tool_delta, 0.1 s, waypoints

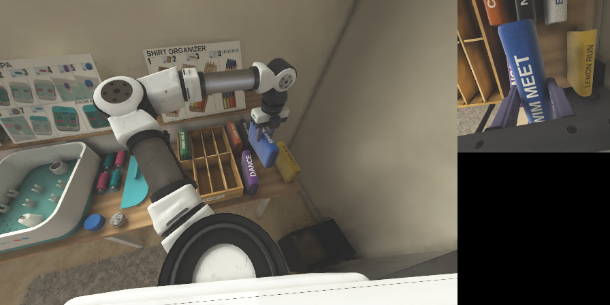R 132 408 401, 0 100 0, 95 0 32, 39. Base. Camera 643, 0 78 62, 100 0 0

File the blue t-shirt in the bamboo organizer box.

R520475501500500499487 B500500500
